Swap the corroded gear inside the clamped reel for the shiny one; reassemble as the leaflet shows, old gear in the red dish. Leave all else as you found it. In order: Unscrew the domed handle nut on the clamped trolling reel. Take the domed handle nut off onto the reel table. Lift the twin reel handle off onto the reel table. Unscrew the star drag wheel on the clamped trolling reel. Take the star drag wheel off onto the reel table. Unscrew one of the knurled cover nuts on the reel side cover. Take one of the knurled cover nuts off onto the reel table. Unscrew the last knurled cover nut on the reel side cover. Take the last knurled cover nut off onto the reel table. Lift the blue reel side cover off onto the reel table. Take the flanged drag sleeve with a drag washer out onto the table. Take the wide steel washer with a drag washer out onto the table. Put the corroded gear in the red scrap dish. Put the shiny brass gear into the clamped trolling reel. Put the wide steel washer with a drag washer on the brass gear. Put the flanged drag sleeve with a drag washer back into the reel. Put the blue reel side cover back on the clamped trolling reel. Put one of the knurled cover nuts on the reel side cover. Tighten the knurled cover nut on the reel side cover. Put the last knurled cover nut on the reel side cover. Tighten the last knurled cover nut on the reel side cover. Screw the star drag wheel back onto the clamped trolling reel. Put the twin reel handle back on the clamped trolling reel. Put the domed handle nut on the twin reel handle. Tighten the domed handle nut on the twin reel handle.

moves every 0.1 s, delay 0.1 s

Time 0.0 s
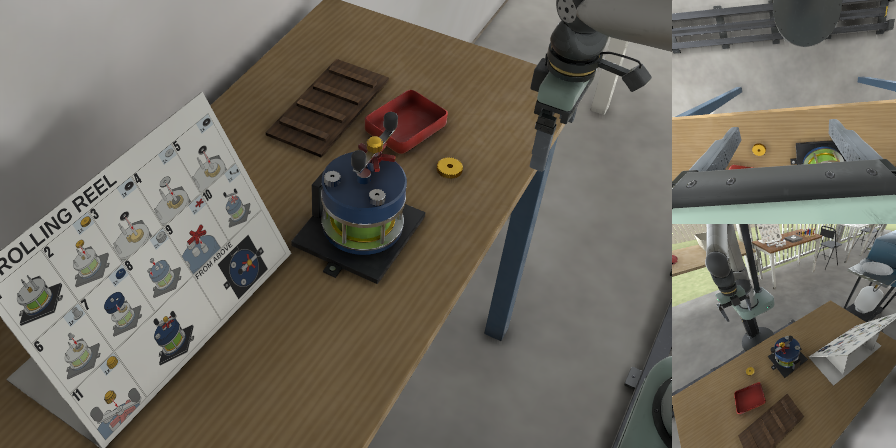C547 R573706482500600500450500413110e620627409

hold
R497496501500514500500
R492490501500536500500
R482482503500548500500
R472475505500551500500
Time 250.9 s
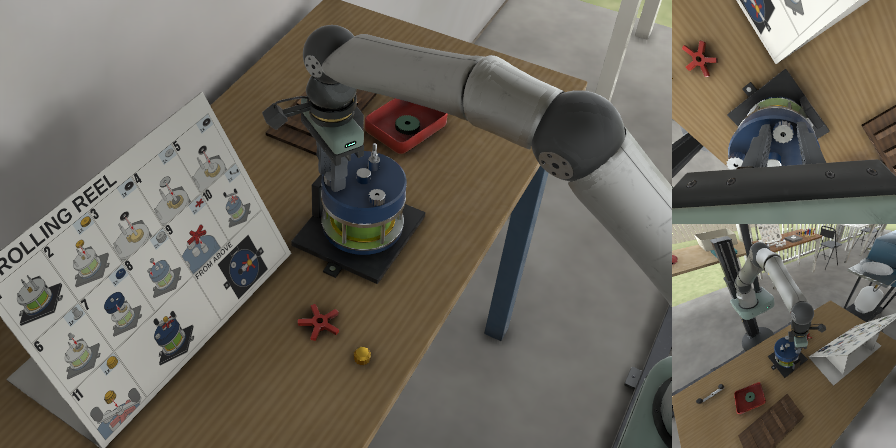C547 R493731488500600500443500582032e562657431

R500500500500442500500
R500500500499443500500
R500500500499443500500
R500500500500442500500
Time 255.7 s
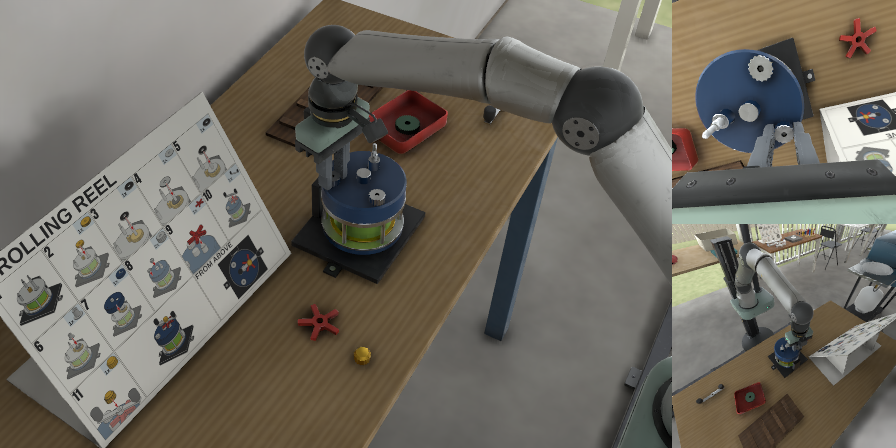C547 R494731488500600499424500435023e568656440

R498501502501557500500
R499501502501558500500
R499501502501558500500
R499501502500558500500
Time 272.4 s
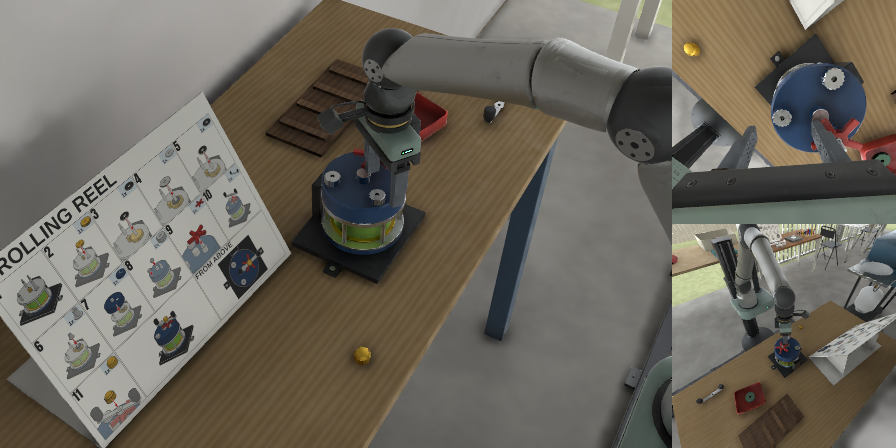C547 R512726480500600500457500590067e577642421

R485500517
R491500520
R497500522
R504501522
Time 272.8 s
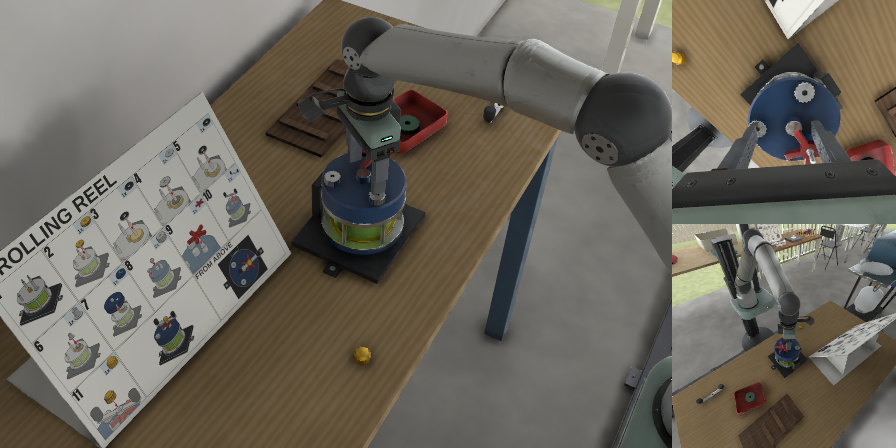C547 R506726487500600500457501590067e571648426

R511500519
R514500515
R510500509
hold
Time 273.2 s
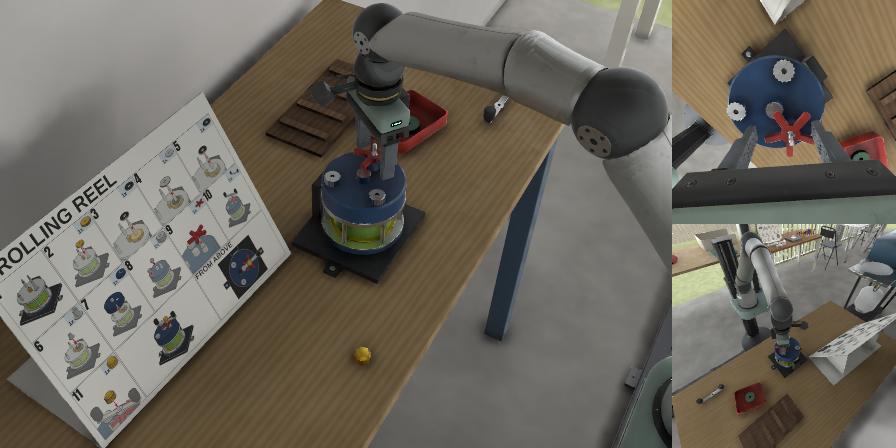C547 R510726495500600500456500590068e571649430

hold
hold
R510500500
R520500500
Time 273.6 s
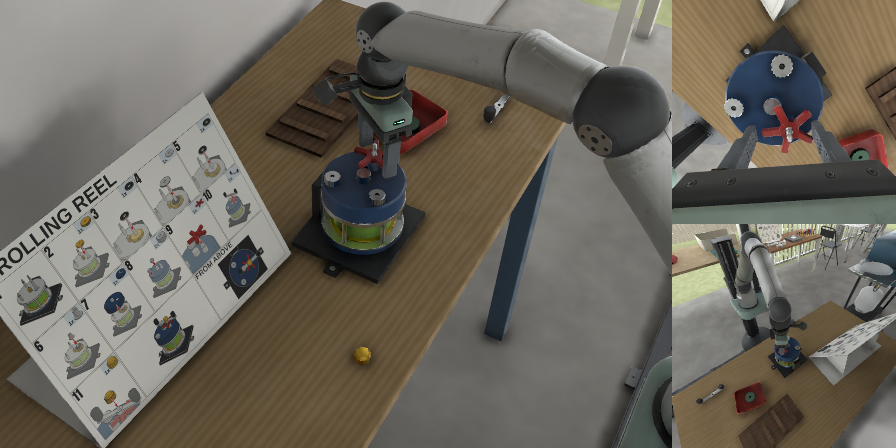C547 R511727495500600500456500590068e571649431

R522499495
R519500489
R514500483
R509500481
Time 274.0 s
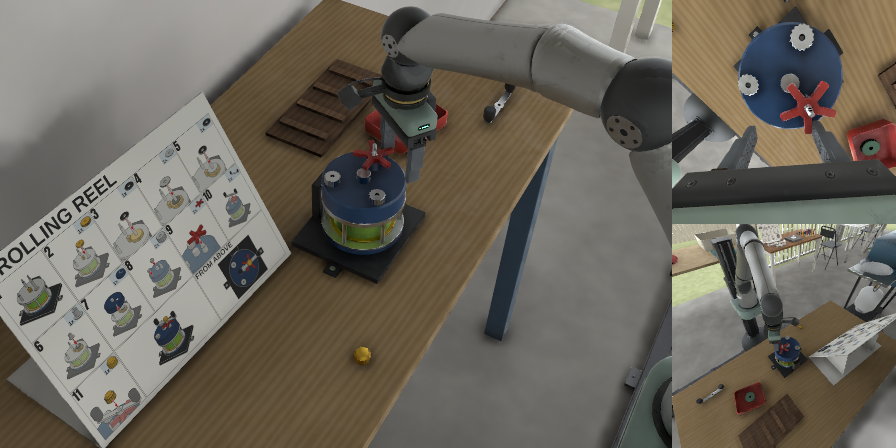C547 R520727492500600500456500590068e577644427

R502500479
R495500478
R488500481
R483500485
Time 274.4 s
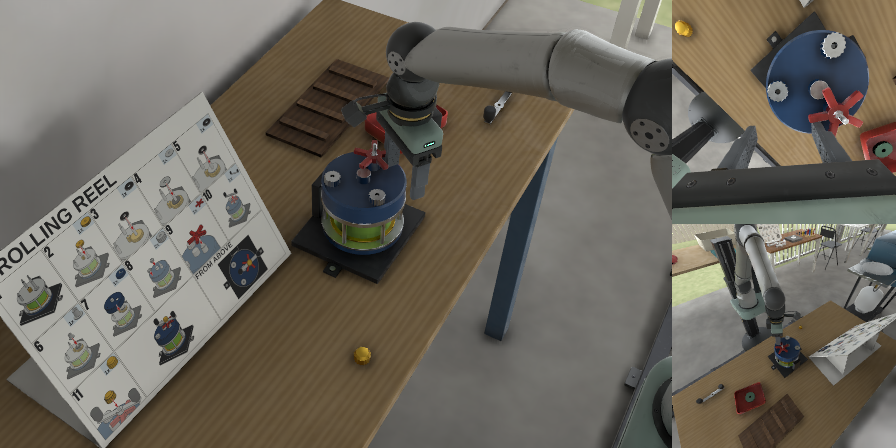C547 R520727483500600500457500590068e581640422

R480500491
R478500497
R480500505
R485501509
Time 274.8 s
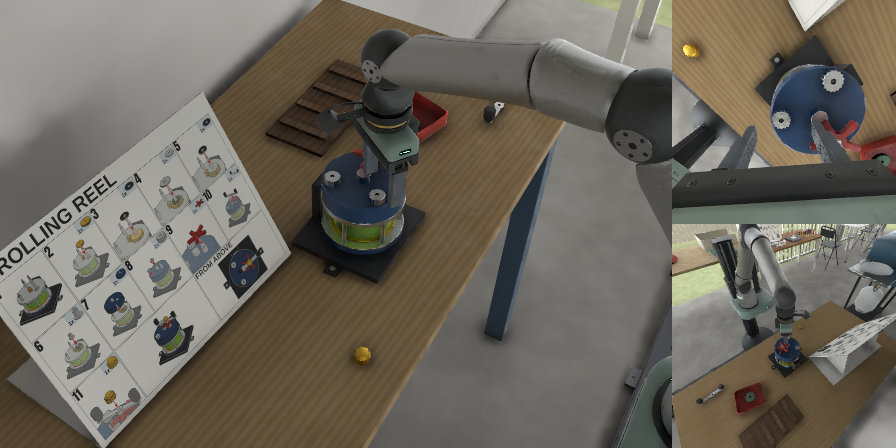C547 R511727480500600500457500590067e576642422

R491500510
R494501508
R496501506
hold
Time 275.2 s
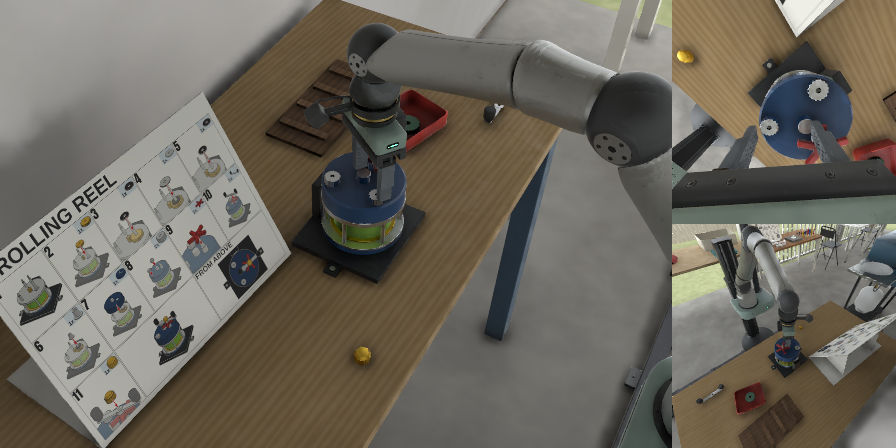C547 R508726483501600499457501590066e572646424

hold
R499500501
R500498498
R500492498
R500484499
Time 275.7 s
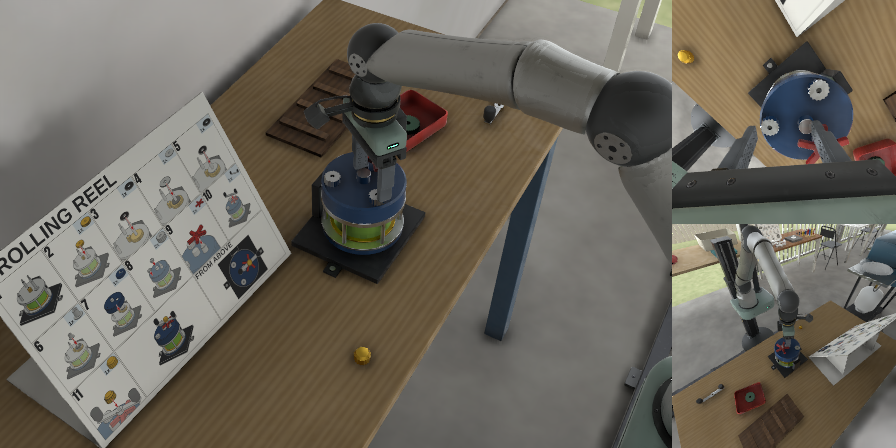C547 R508726482501600499457501590067e573645424

R500479500
R501477501
R504484506500497500500
R509493513500494500500
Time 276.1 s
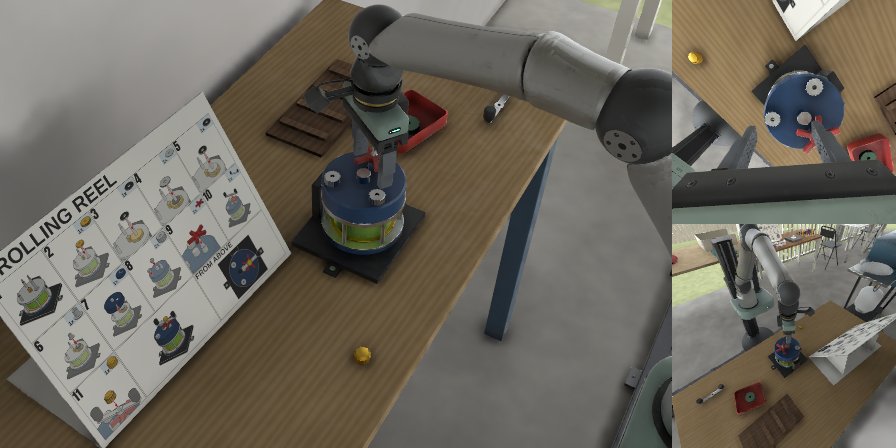C547 R508718482500600500457500590068e575644423

R519498525500493500500
R528499537500492500500
R533500544500492500500
R534501547500493500500
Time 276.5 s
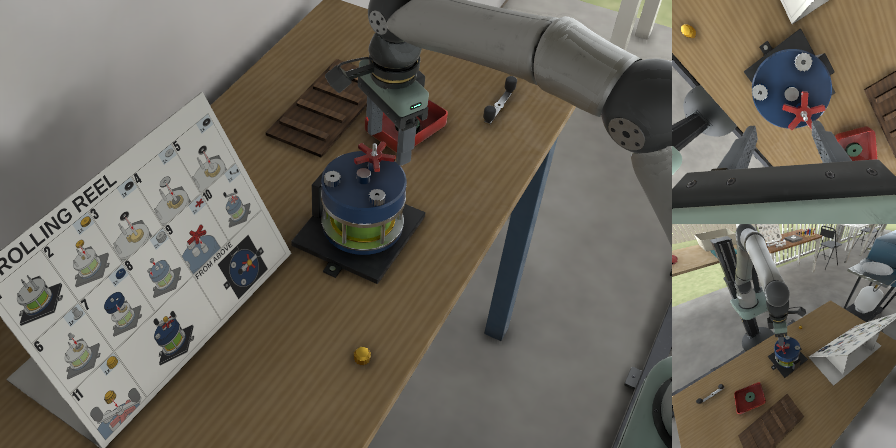C547 R516716493500600500447500585068e577644428

R535500548500493500500
R535500548500492500462
R535500547500492500500
R535502547500492500500
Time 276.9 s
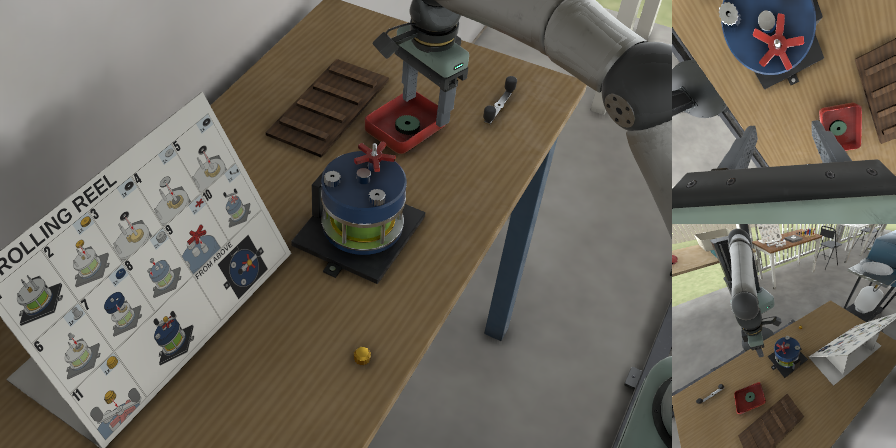C547 R532716514500600500438500578056e580646439

R535509548500492500500
R536518548500493500500
R535529548501493500500
R535537547501493500500
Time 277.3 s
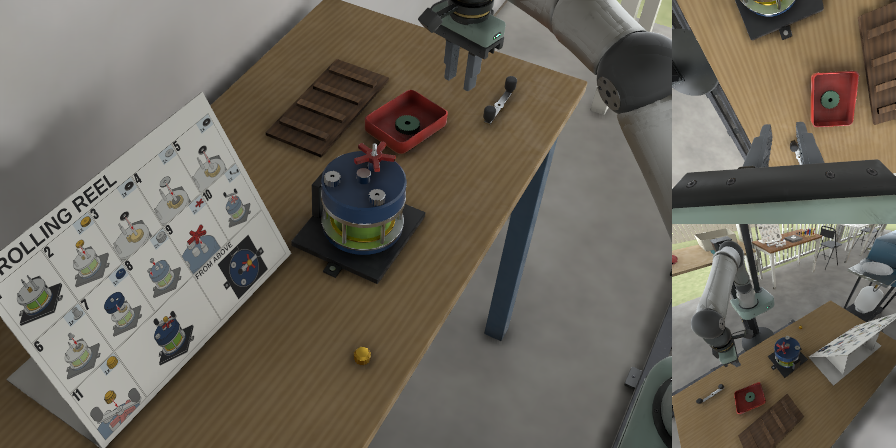C547 R548720535500600499429501570030e583654453

R535541547500492500500
R535541547500492500500
R532540543501493500500
R527537537501493500500
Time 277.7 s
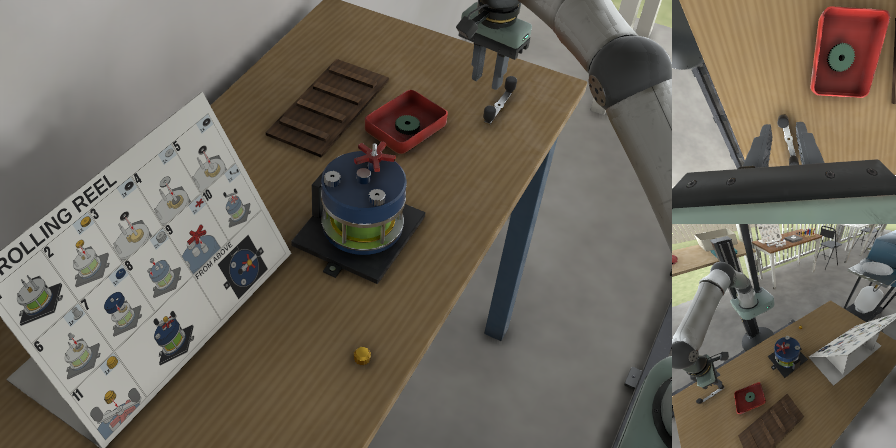C547 R563737557500600499421501561030e588668471

R519527526501492500500
R511517516501493500500
R504506507501496500500
R502503502
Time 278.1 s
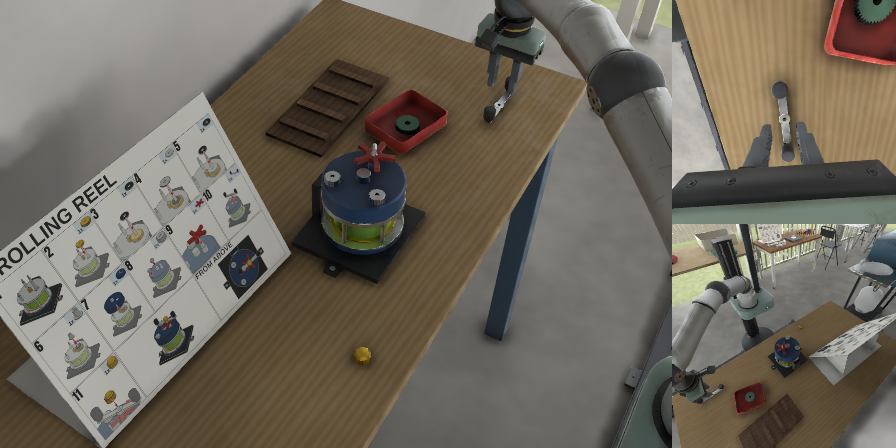C547 R572749569500600500414500552030e593681481

hold
hold
R498507500
R498515500
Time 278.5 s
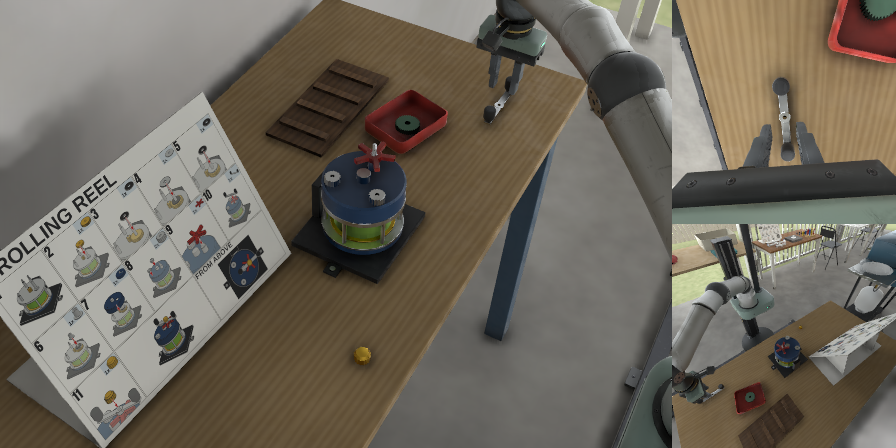C547 R573750569500600500414500551030e593682482

R499523500
R500526500
R500520500
R500511500
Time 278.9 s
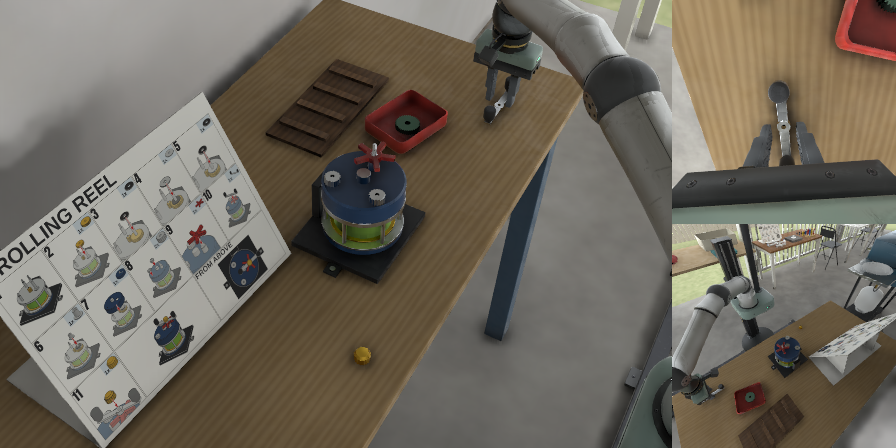C547 R572759569500600500414500551030e592684483

R500505499
hold
hold
R501500501500500500470
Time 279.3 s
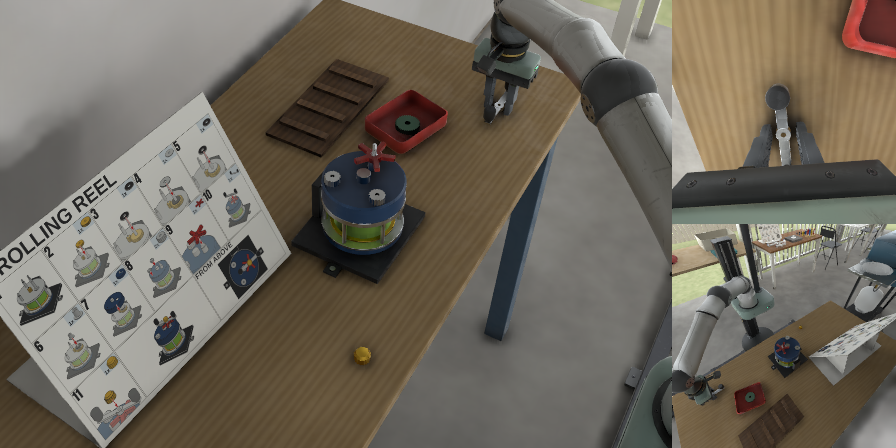C547 R572762569500600500414500551030e591685483

hold
R500500500
hold
hold
hold
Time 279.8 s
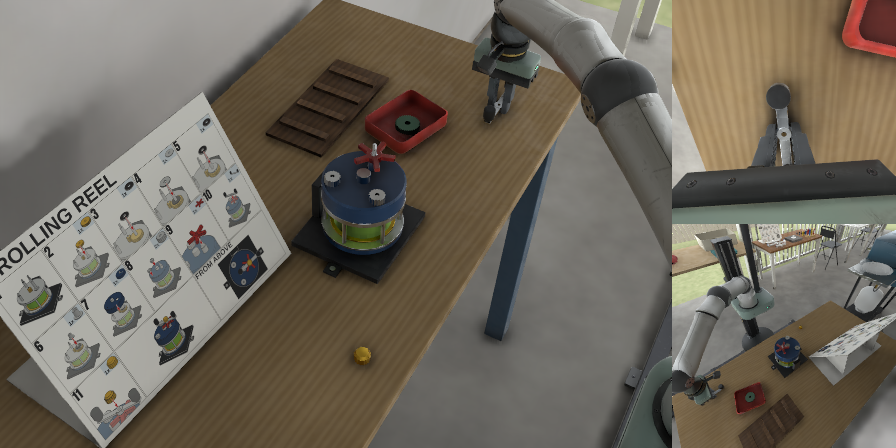C547 R572762569500600500414500551017e592685483

R500493500
R499484499
R494472493
R486463484
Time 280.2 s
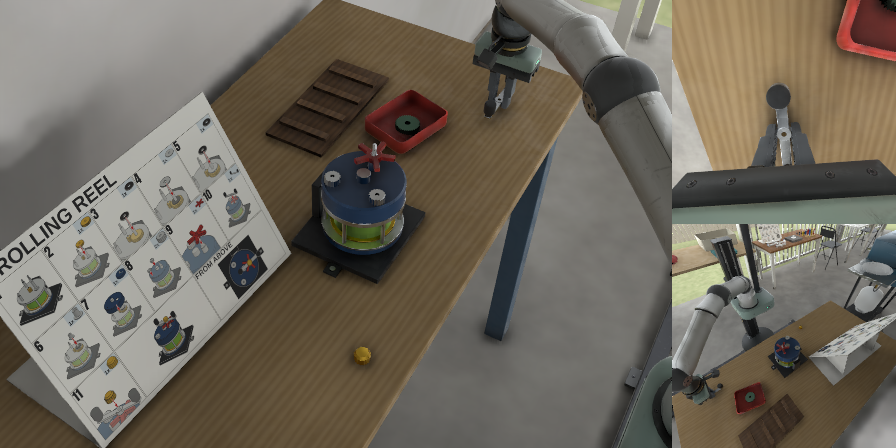C547 R572758569500600500414500551017e592684482

R476459472
R468459462
R463458457
R462459456
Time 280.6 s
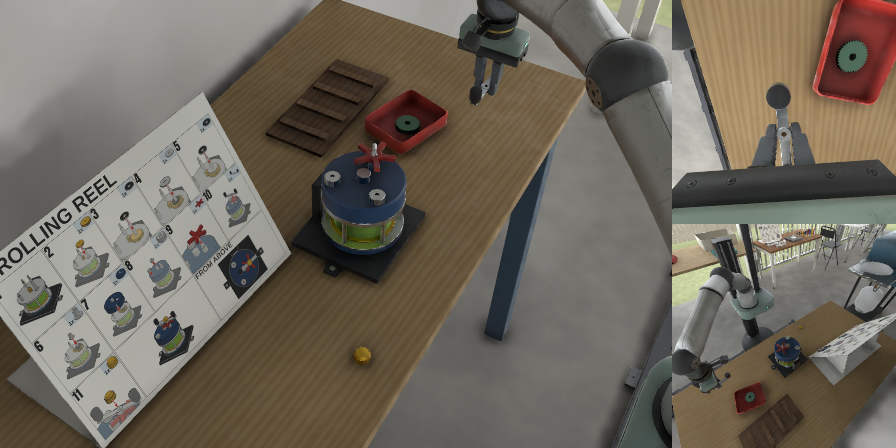C547 R560740555500600501414500551017e588669472

R462460456
R462461456
R462468456
R461477456
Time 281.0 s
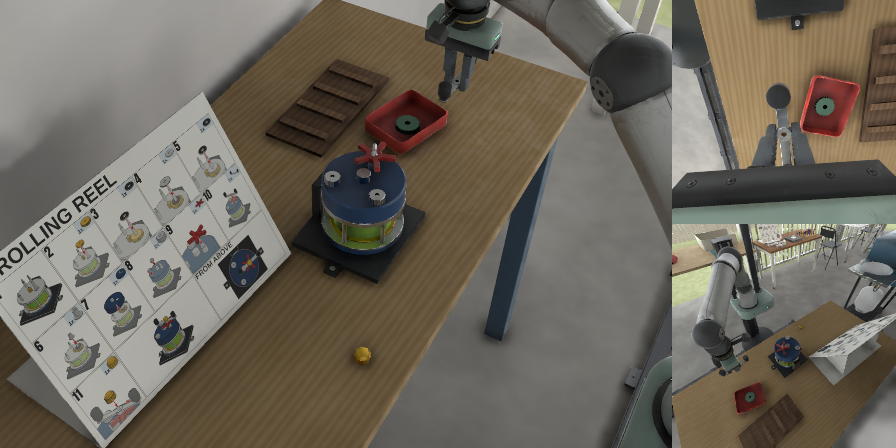C547 R543722535500600501414500551017e583656456

R461488455
R462496455
R462500456
R462500457
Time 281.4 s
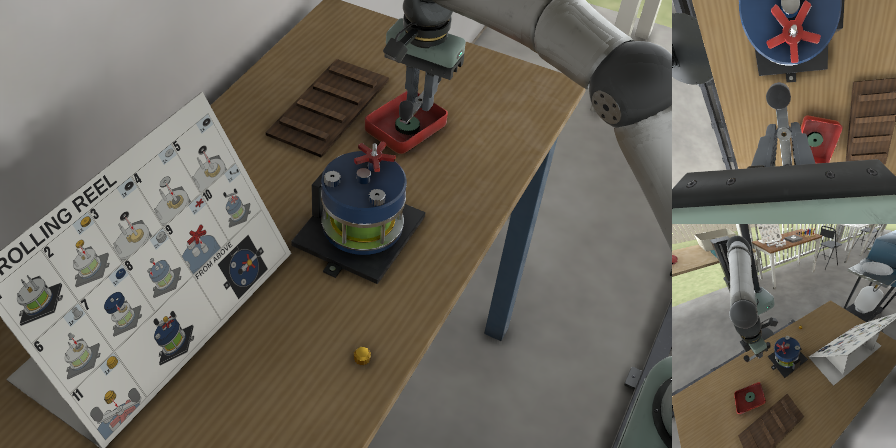C547 R526718515500600500414500551017e579650443

R466500460
R471499466
R479499476
R487500486
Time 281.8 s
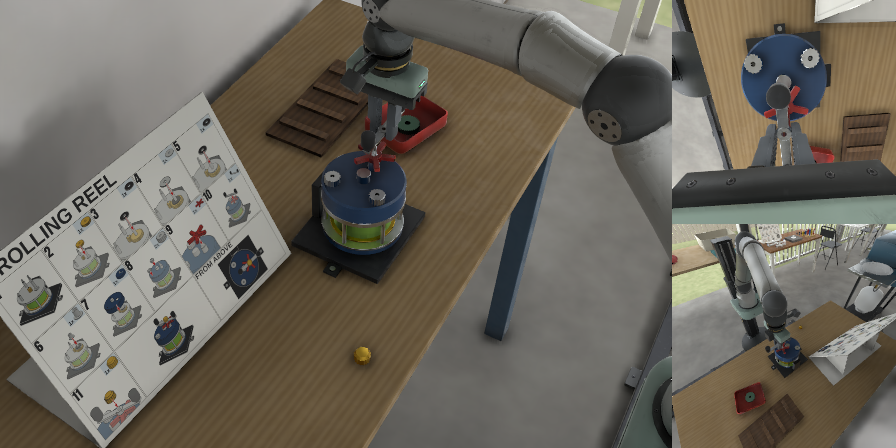C547 R512718499500600500414500551017e574648435

R494500494
hold
R500500500
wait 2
R500502500
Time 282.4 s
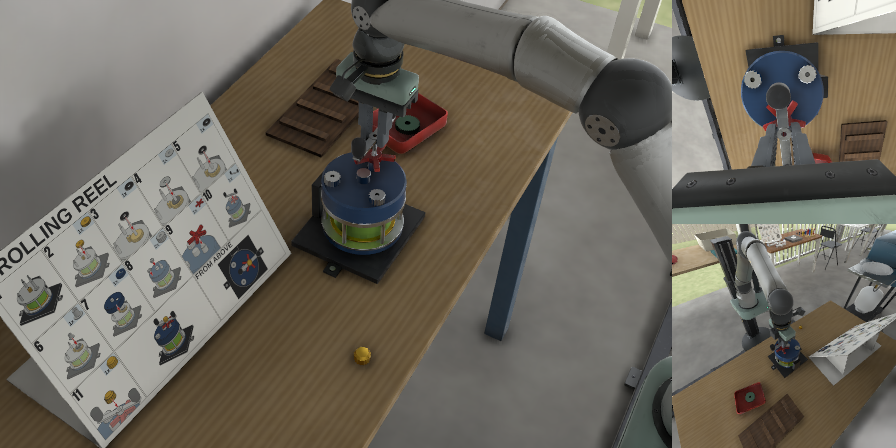C547 R509718496500600500414500551017e573648433

R500504500
R500505500
R500505500
hold
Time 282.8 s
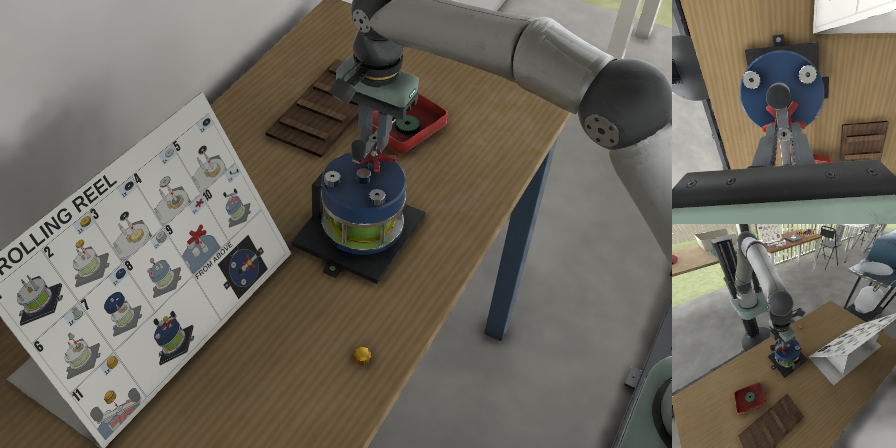C547 R509719496500600500414500551017e573649433

hold
hold
R500505500
R500509500
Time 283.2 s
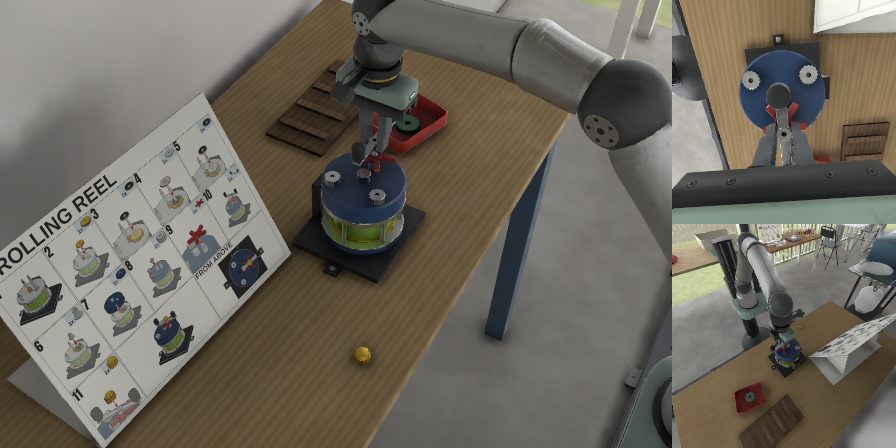C547 R509720496500600500414500551017e573649433

R500510500
R500508500
hold
hold
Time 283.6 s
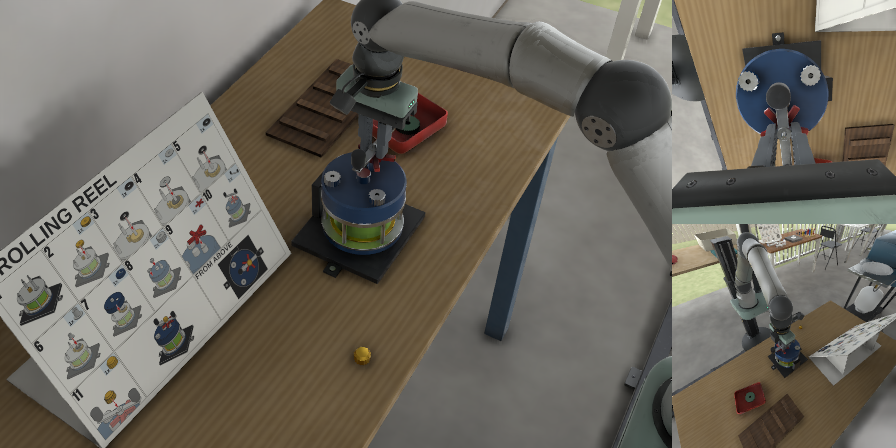C547 R509724496500600500414500551017e572649434

R500501500500500500513
hold
hold
hold
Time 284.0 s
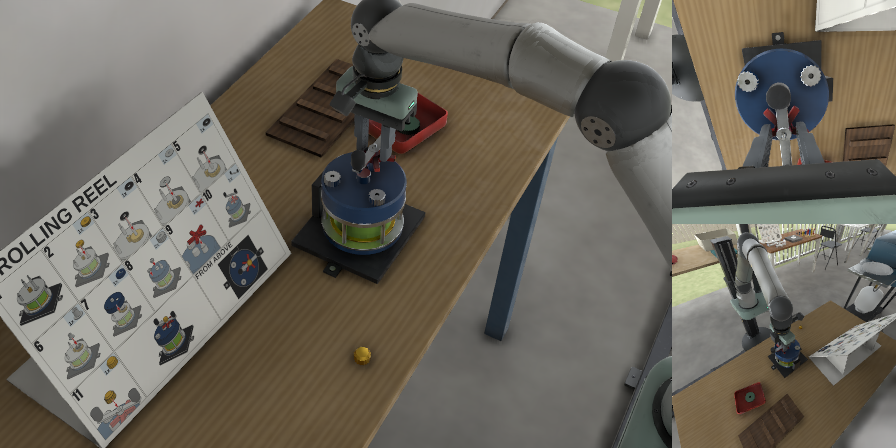C547 R509724496500600500414500551030e572649434

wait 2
R500492500
R500484500
R501474500
R500468499500498500500
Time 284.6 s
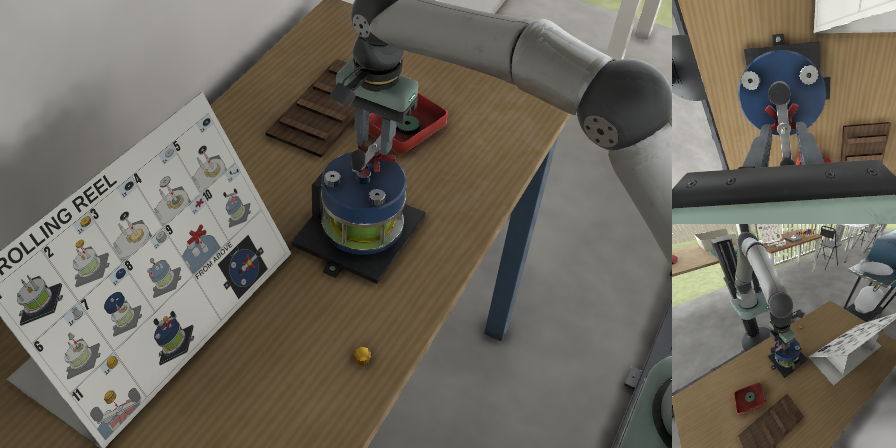C547 R509719496500600500414500551030e573649433

R500473496500487500500
R499483489500474500500
R498493475499465500500
R497501460500459500500
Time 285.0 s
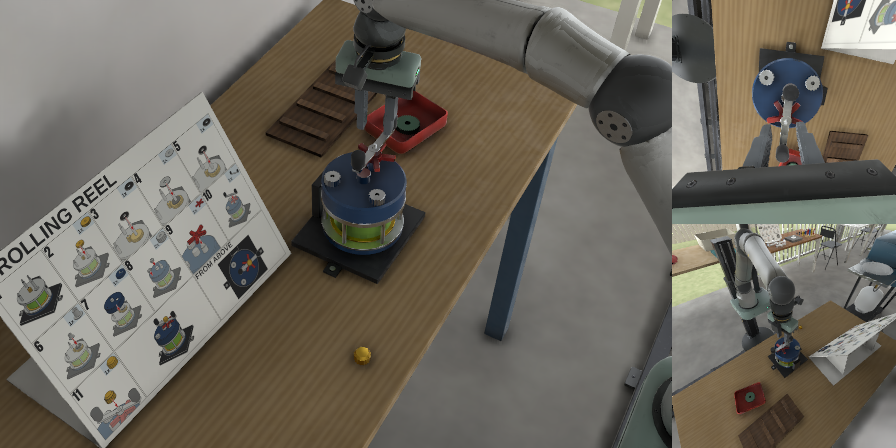C547 R509709493500600500403500525030e576646432

R496513449500457500500
R495524442500457500503
R495534441500457500500
R496539440500456500500
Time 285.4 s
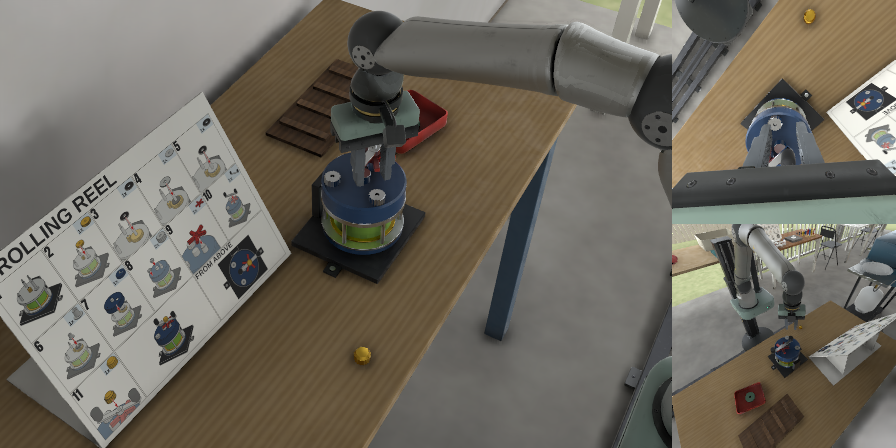C547 R507717469500600500408500460033e582640424

R496541441499457500500
R495541441499457500500
R495541445500457500500
R497541450500457500500
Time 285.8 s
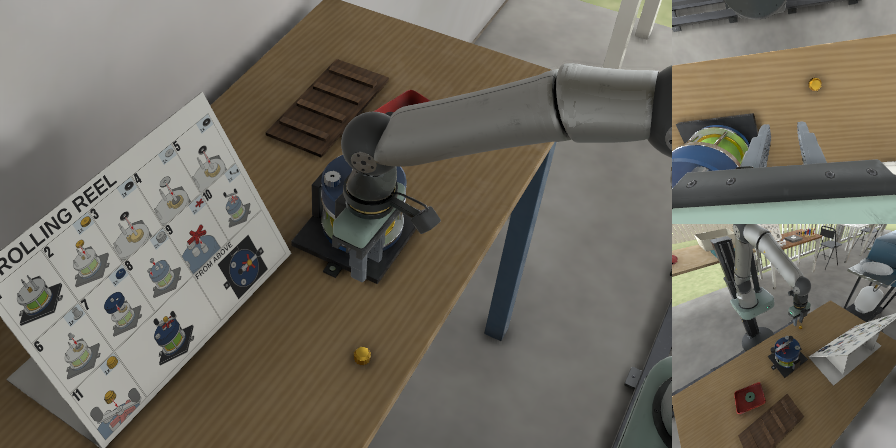C547 R505735443500600500453500412033e584638418

R498540462500457500500
R498536475500460500500
R499526487500472500500
R499516496500486500500
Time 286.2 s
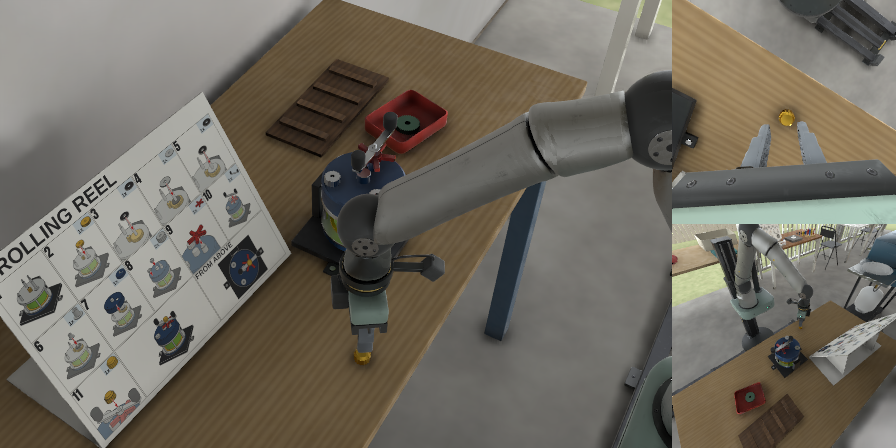C547 R505752428500600500514500401033e578641418

R500507499499495500500
R500502500
R500500501500500500500
R500500501
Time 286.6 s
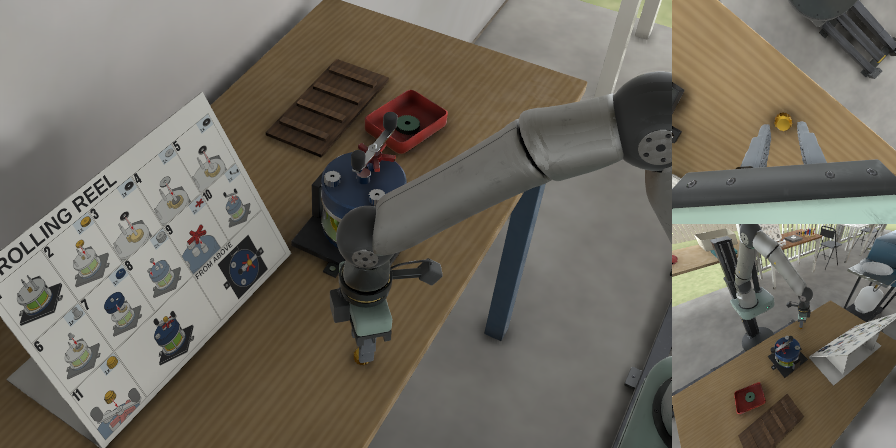C547 R504755428500600500522500402033e576642419

R500501500
R500504500
R500508501
R501512501
R501513500
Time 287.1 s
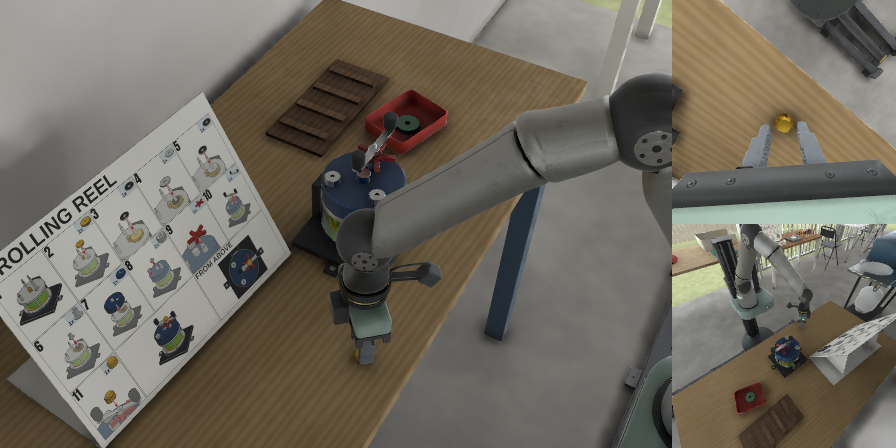C547 R504757428500600500522500402033e575643419

R500510500
R500507500
hold
hold
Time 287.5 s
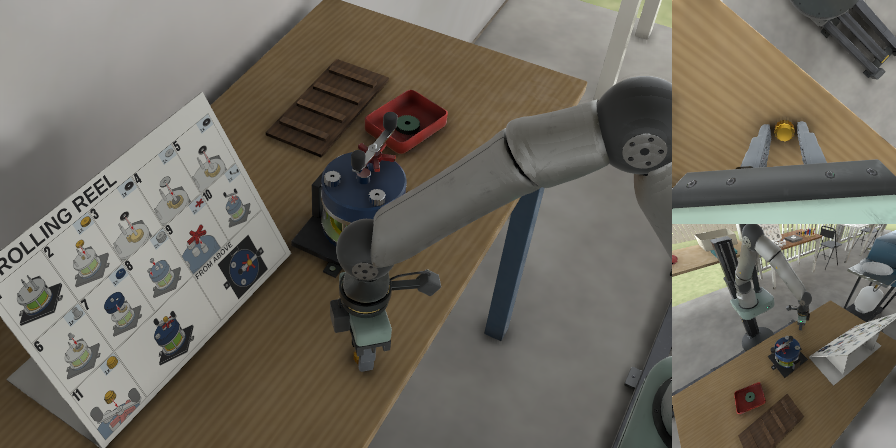C547 R505761428500600500522500402033e573644420

R500500500500500500467
hold
hold
hold
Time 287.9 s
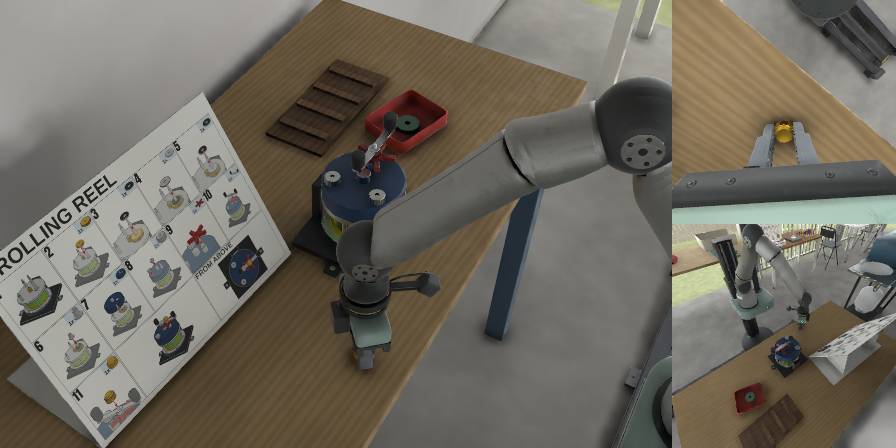C547 R505762428500600500522500402023e573644420

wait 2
R499493500
R499484500500499500500
R500472501500494500500
R501464504500488500500
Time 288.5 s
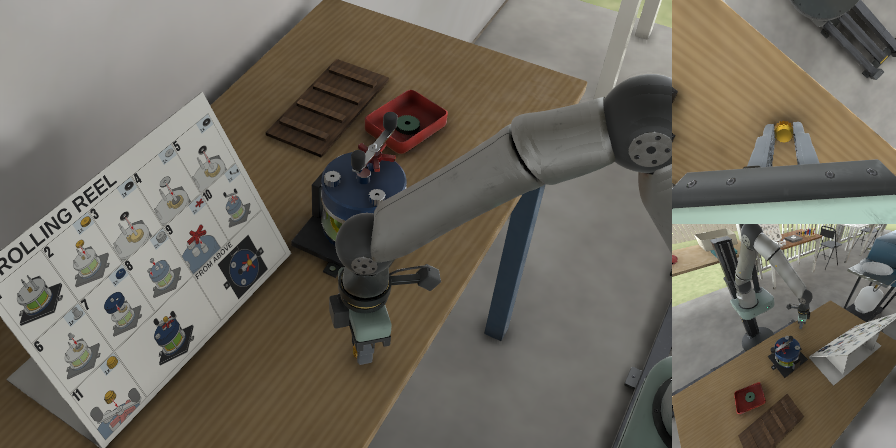C547 R504757428500600500524500403023e574643420

R502460514500475500500
R502459526500463500500
R503459541500458500500
R503459552500457500500
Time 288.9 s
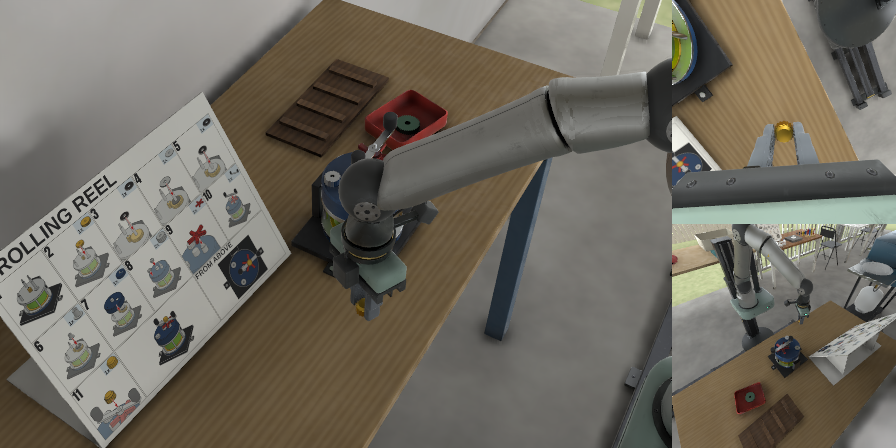C547 R505739436500600500563500422023e583639422

R504459558500457500500
R505460559500457500500
R504462559500457500500
R504465559500457500500
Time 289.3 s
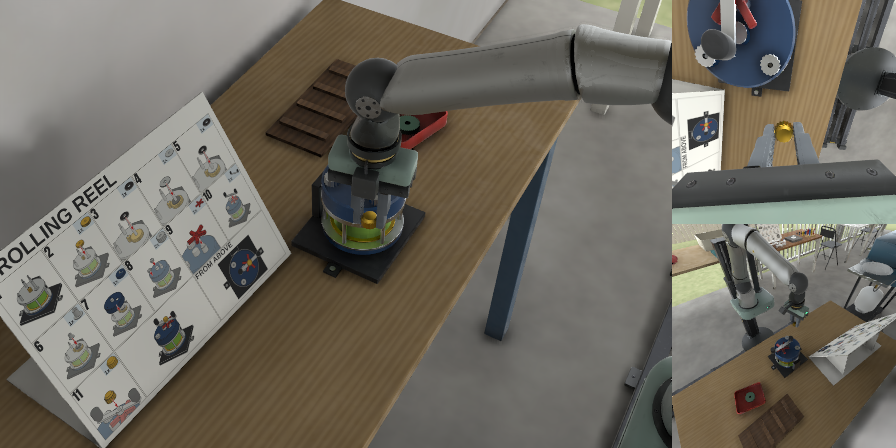C547 R507720462500600500597500477023e589639431

R504474558500457500500
R504483556501457500500
R503493548501457500500
R503500537500458500500
